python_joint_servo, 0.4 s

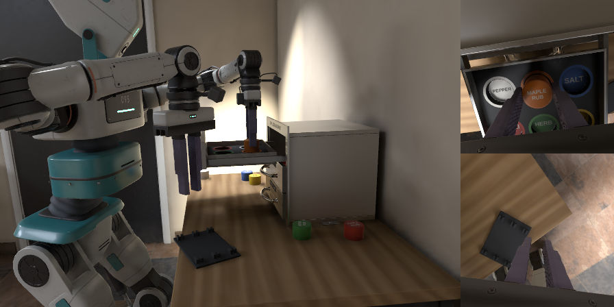R joints 101 56 -87 111 -80 99 87, 419 -252 209, 1 0 -100, -51 -86 0, 22. L joints 103 34 -88 88 -79 100 -109, 495 170 237, 0 0 -100, 27 -96 0, 51. Torso joints 291. Base. Camera 648 -908 417, -20 96 -20, 98 20 -4
right.servo_j([1.770, 0.975, -1.512, 1.938, -1.390, 1.733, 1.512])
right.gripper.move(0.022)
left.servo_j([1.804, 0.600, -1.528, 1.535, -1.377, 1.750, -1.910])
left.gripper.move(0.051)
torso.move(0.291)
base.move(0.000, 0.000, 0.000)

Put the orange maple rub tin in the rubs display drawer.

left.servo_j([1.786, 0.606, -1.534, 1.550, -1.390, 1.732, -1.904])
left.gripper.move(0.045)
